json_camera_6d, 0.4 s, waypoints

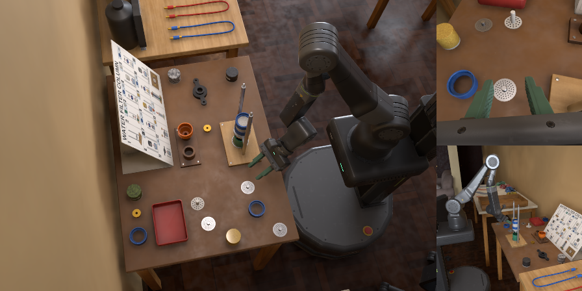R 133 90 1508, -66 60 45, -48 -80 36, 42. Base. Camera 1499, 3 -43 -90
{"arm": {"position": [0.133, 0.090, 1.508], "rotation": [-0.572, -0.019, -0.820, -0.484, -0.799, 0.357], "gripper": 0.042}, "base": [0.000, 0.000, 0.000]}

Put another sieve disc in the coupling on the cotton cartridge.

{"arm": {"position": [0.121, 0.126, 1.535], "rotation": [-0.560, 0.002, -0.829, -0.517, -0.782, 0.348], "gripper": 0.042}, "base": [0.000, 0.000, 0.000]}
